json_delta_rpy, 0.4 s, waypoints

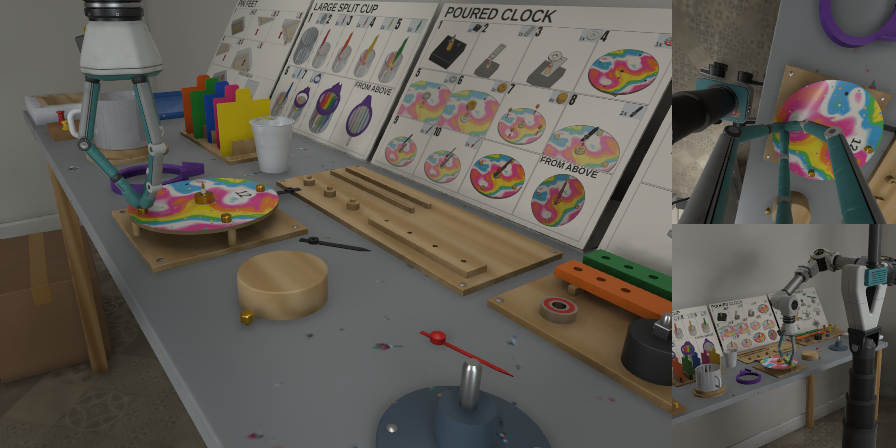R 344 126 53, -1 0 -100, 95 -30 0, 0, tips 0 -4 200, 5 4 200, -5 4 200. Camera 179 -519 284, 53 75 -39, 82 -58 0

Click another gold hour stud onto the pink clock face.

{"arm": {"position": {"x": 1.2, "y": -1.7, "z": 14.4}, "rotation": {"roll": 0.2, "pitch": -0.6, "yaw": -0.1}, "thumb": {"thumb_x": 0.0, "thumb_y": 4.4, "thumb_z": -2.3}, "index": {"index_x": -6.5, "index_y": -4.4, "index_z": -3.4}, "middle": {"middle_x": 6.6, "middle_y": -4.6, "middle_z": -3.2}}}
